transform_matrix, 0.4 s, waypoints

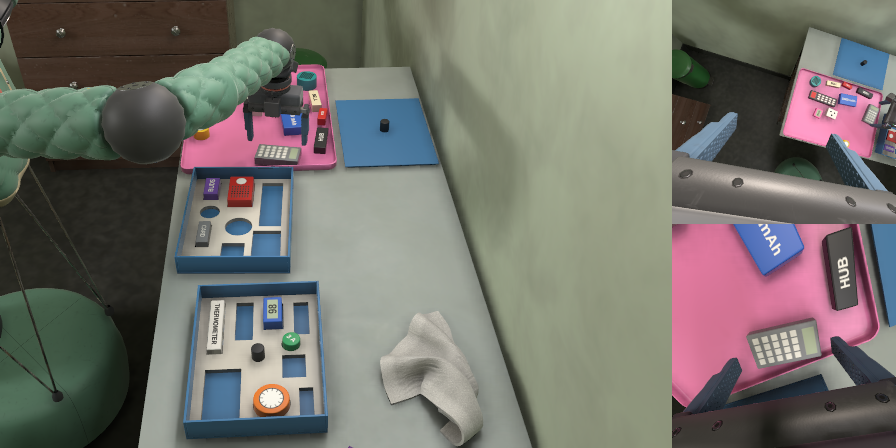R 735 -82 63, 0 0 -100, 96 -26 0, 110. L 584 386 478, 43 0 -90, 0 -100 0, 110. Base. Camera 659 -1447 966, 12 75 -65, 99 -14 2
right matrix: 0.265 0.964 0.001 0.735 0.964 -0.265 0.003 -0.082 0.003 0.000 -1.000 0.063; gripper: 0.110
left matrix: 0.902 0.000 0.433 0.584 0.000 -1.000 0.001 0.386 0.433 -0.001 -0.902 0.478; gripper: 0.110
base: 0.000 0.000 0.000

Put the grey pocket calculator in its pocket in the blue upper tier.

right matrix: 0.265 0.964 0.000 0.735 0.964 -0.265 0.002 -0.085 0.002 0.000 -1.000 0.029
left matrix: 0.902 0.000 0.432 0.584 0.000 -1.000 0.001 0.386 0.432 -0.001 -0.902 0.478
